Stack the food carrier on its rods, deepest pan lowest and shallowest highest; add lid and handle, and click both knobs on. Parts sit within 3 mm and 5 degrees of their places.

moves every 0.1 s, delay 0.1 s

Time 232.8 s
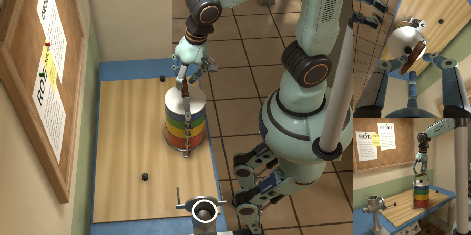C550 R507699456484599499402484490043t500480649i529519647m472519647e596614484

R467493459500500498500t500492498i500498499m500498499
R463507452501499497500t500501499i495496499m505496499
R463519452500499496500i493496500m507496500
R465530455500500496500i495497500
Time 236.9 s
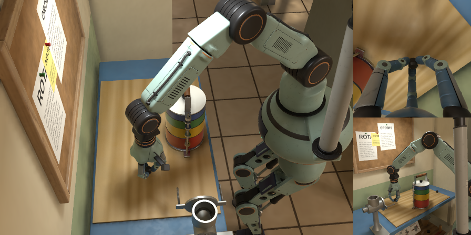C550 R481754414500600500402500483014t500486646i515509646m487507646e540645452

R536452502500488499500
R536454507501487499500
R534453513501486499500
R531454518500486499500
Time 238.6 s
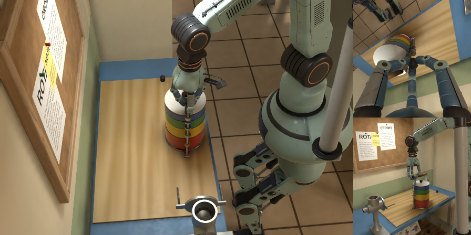C550 R510708438500600500418501442014t500486646i515509646m488507646e581617477

R500513500
R501511500
R500508500
R500505500
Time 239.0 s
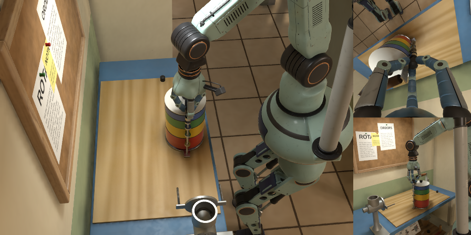C550 R510715438500600501418501442014t500486646i515509646m488507646e579617476

hold
hold
hold
Rt501514493i480489488m517489490
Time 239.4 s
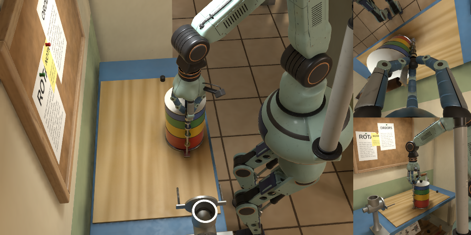C550 R510716438500600500418501442014t500487646i515509646m488508646e579617476

R500500501500499500500t501525484i467481473m530482475
Rt501533475i459476459m538477461
hold
R500501501t501531476i459476459m537479463
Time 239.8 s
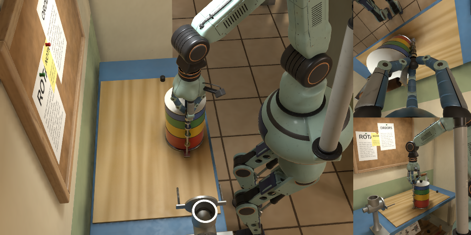C550 R510716438500600500419501441011t500489645i514509646m489506645e579617476

R500505500t501531477
R500509500t501530477i459475458
R500511500
R500511501t501530477i460475460
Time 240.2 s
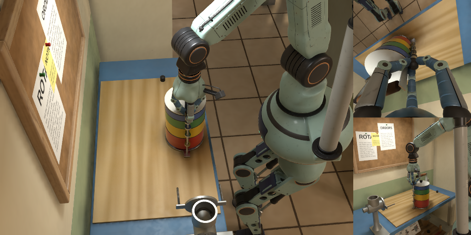C550 R510718438500600500419500441011t500489644i514509645m489505644e578617475

R500514501t500531476i460476461m538479462
R500515501
hold
hold
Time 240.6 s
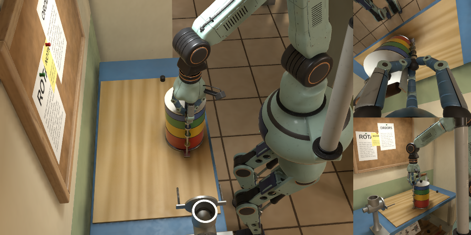C550 R510718438499600500419499441010t500490643i514510645m489505644e578617475

R500510500
R500505500
R500501501
R500497501
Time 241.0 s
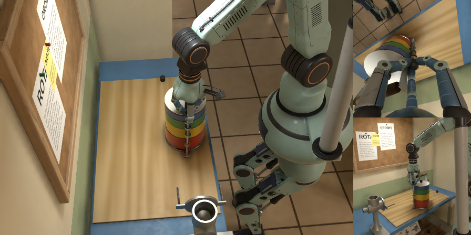C550 R510718438500600500419500441010t500490644i513510645m489505644e578617475

R500497501
hold
hold
R500497501t500517490i477485484m523488484
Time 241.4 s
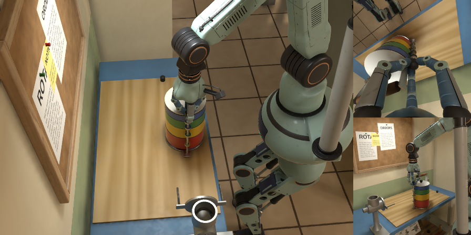C550 R510718438500600500419500441011t500490644i513510645m489505644e578617475

R500495501t500501500i499500500m501500500
R500489501t500498500i501501500m499501500
R499479500t500497499i503502499m497501499
R499463500t500489499i507503499m491505499
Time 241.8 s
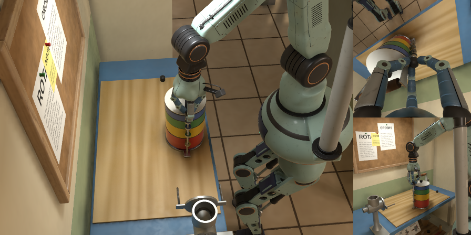C550 R510715438500600500419501441017t500487645i517513647m487506646e579617476

R498452502t500486501i510504500m488508501
R493448507t500488502i508502501
R486451514
R479470526t500497501m498502501
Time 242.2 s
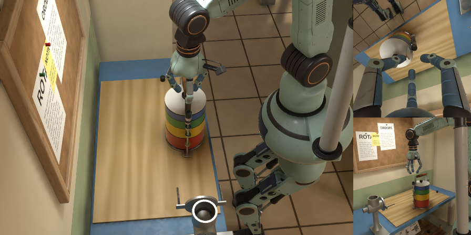C550 R508694440500600500419500441039t500473646i524515646m476513646e584616478

R474492537
R473512545500500500500
R474524549
R478533551
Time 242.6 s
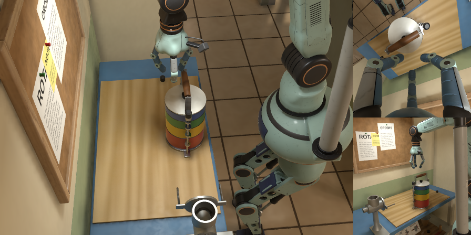C550 R497693457500600500419500441042t500472646i525515646m475514647e580617479

R481537551500499500500
R485538551
R487539552
R491540551
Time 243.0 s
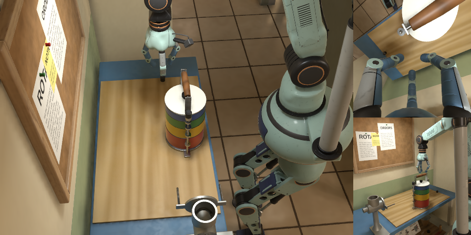C550 R489708480501600499420500440042t500471646i525515646m475514647e572619481

R493540550
R495541551501499501500
R497541552
R499541550
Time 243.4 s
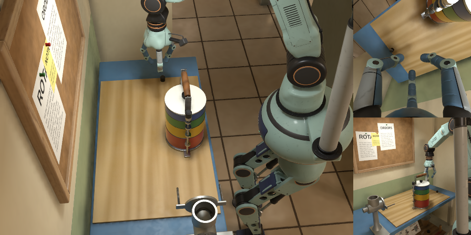C550 R486725502500600499420500440042t500471646i525515646m475514647e563623487

R501542549
R503542545
R504539537
R503531523
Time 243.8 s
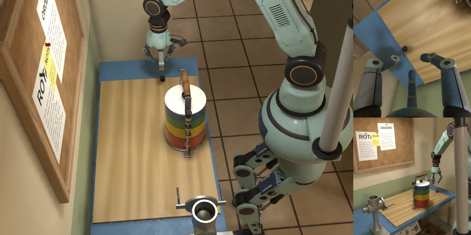C550 R486743522500600499420500440042t500471646i525515646m475514647e553630495

R502522511
R501511503
hold
R500500500
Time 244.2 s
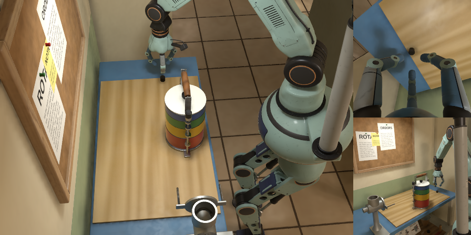C550 R487751527500600500420500440042t500471646i525515646m475514647e548634500

hold
R500501500
R500507500
R500516501
R500527501
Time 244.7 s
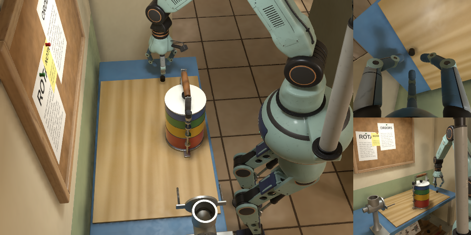C550 R487753527500600500420500440042t500471646i525515646m475514647e548634500

R501534501
R501530501
R501520500
R500510500
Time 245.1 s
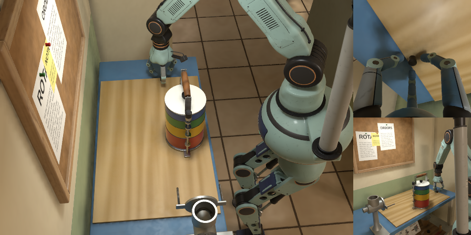C550 R487766527500600500420500440042t500471646i525515646m475514647e542640502

R500503500
hold
hold
Rt500511500i490494500m510494500
hold
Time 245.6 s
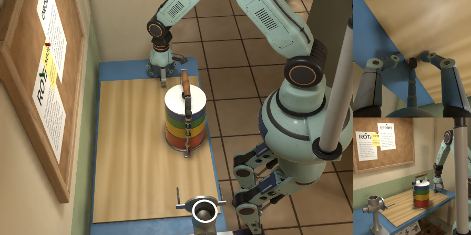C550 R487767527500600500420500440041t500472646i525514646m475514647e541641503

Rt500512500i490494500m511494500
Rt500501499i497498499m503499499
Rt500504498i495497497m506497497
Rt500507497i491495496m509495495
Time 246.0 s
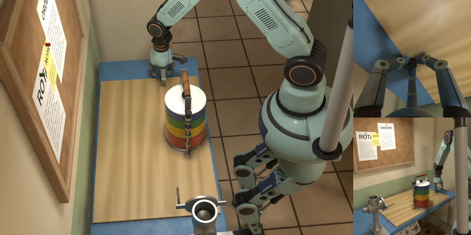C550 R487767527500600500420500440019t500483646i515509646m485509646e541641503

R500497500
R500491500i493496497
R501481498500498500500
R502472495500495500500
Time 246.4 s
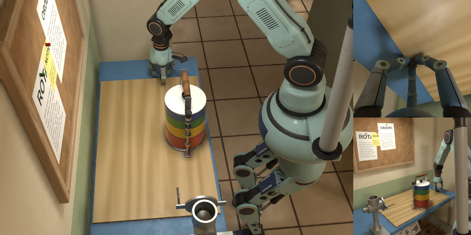C550 R487765527500600500420500440015t500485646i514508646m487508645e541640503

R504463488500490500500
R507457480500485499500
R510455473500481499500
R512457470500479500500
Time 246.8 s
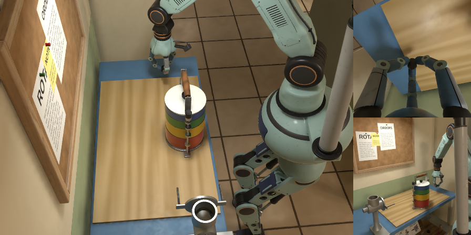C550 R489747521500600501432500426015t500485646i514508646m487508645e550632497

R512460468499477500500
R513462467499476499500
R513463465500476499500
R513464463500476499500
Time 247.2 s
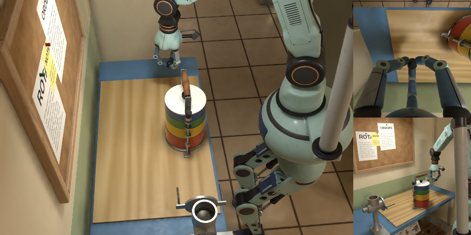C550 R495730506500600501462500407015t500485646i514508646m487508645e565622489

R514465463499477499500
R514466462499478500500
R514468462499481500500
R513472464499485499500
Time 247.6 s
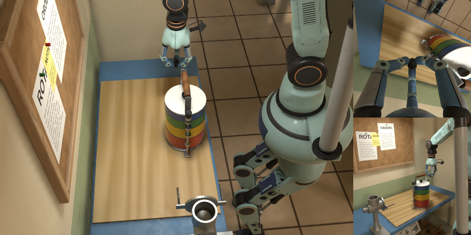C550 R502714490499600501496501400015t500485646i514508646m487508645e579617483

R510479470499490499500
R507491481499495500500
R504498490500497500500
R501500496
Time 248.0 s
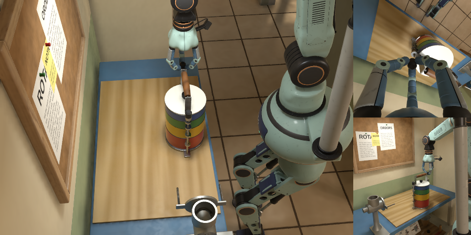C550 R506707478499600500509500400015t500485646i514508646m487508645e588615482

hold
Ri492497497m507497498
hold
R500504499
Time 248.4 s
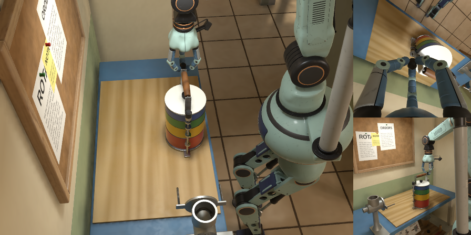C550 R506707478500600501510501401015t500485646i513508646m486508646e588615482

R499512498499501500500m508496496
R499516498
R500515499
R500513499
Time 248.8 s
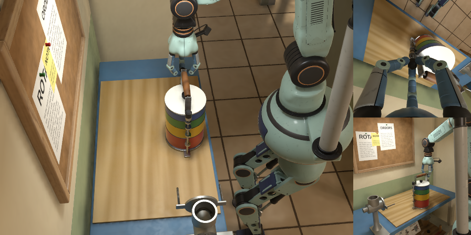C550 R506712477500600500509500400015t500485646i513508646m486508646e586615482

R500510500
R500507500
hold
hold
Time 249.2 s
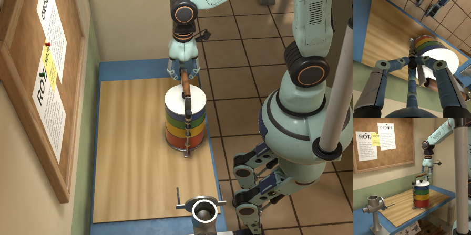C550 R506716477500600500509500400015t500485646i513508646m487508646e584616482

hold
R500500500t500513493i482490488m518490489
Rt500525485i469482475m532483475
Rt500533476i461478461m540478461
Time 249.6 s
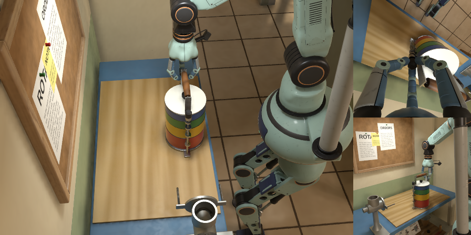C550 R506716477500600500509500400013t500486645i513507645m487508646e584616482

hold
R500502500i461480462m539477461
R500505499m538476461
R500508499t500530478i460481462
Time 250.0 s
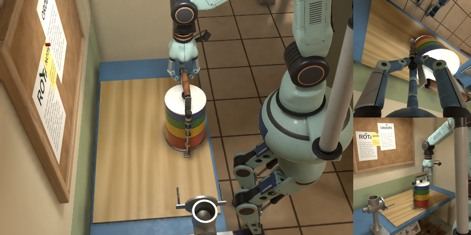C550 R506717477500600500509500400011t500488644i513506645m489509645e584616482

R500511499
R500513499
R500516499t500531477i461480463
R500517499
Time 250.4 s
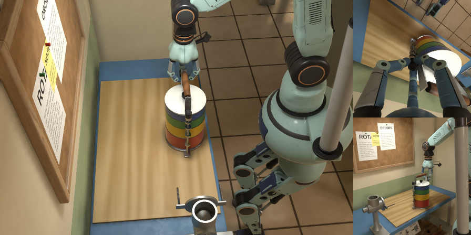C550 R506718477499600500509500400011t500488644i513505644m489509644e583616482

hold
Rt500530478m536475464
hold
hold
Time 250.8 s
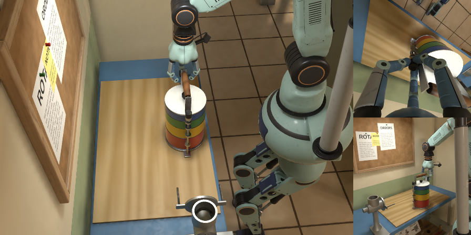C550 R506719477498600500509500400011t500489643i515501644m491511643e583616482

R501510498
R502505498
R502500498
R502497499
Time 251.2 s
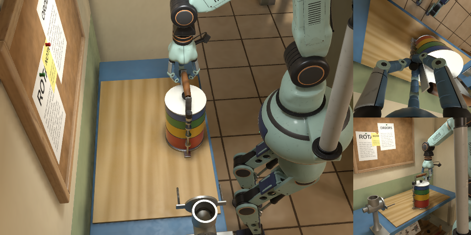C550 R505718477499600500509500400011t500489643i516498643m494513643e583616482

R502497499i459488465m532472465
hold
R501498499t500526480i465498474m529468464
Rt500524482i468501478m527465464
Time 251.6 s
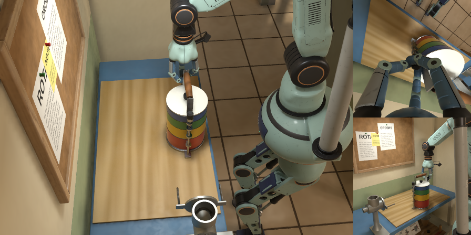C550 R506718477499600500509500400009t500493641i509490638m498517642e583616482

Rt500519487i474498483m525471472
R501497499t500507497i491499496m509490494
R501496499t500499500i500501500m499501500
R500491500t500497500i501503500m496502500
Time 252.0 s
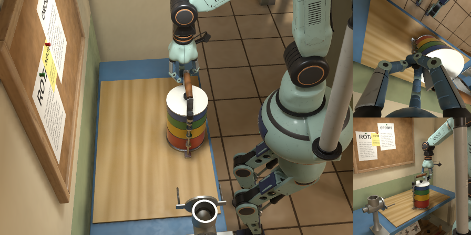C550 R506718477500600500509500400011t500492642i511488639m499517643e583616482

R500483500t500496499i502504499m495502499
R500472499t500481502i514518504m479505502
R501462499t500470504i524522506m470507504
R505455501t500473504i521525506m474505504
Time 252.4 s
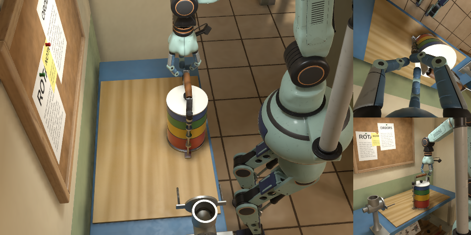C550 R506708477499600500509500400026t500480644i519498641m486520644e586615482

R512452501t500484502i513518504m483501502
R526460501i506511502
R539471502t500497500i503506500m496499500
R543482502i501503500
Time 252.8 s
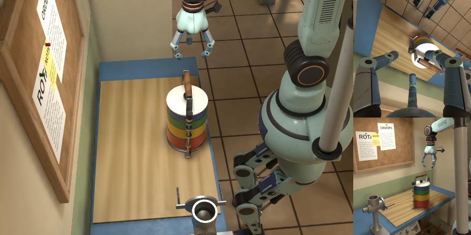C550 R514690477499600500509500400067t500458647i536519647m465522646e598614482

R541488502t500499500
R530493501
R518496501
R507498500
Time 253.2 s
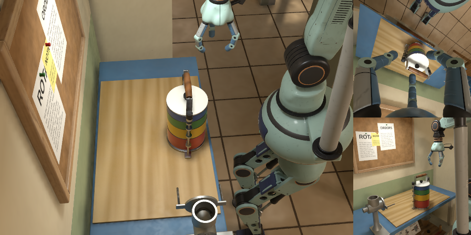C550 R530685478499600500509500400069t500457646i537521647m464522646e615615484

R502500500
hold
hold
hold
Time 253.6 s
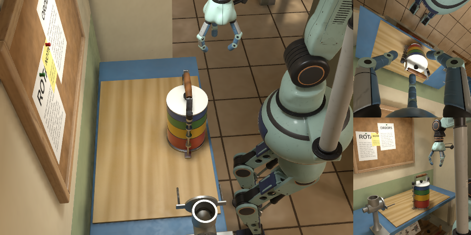C550 R531684478500600500509500400070t500457646i537521647m463522646e617615484

hold
hold
hold
hold
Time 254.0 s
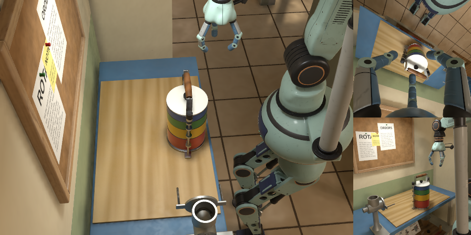C550 R531684478500600500509500400070t500457646i537521647m463522646e617615484

done
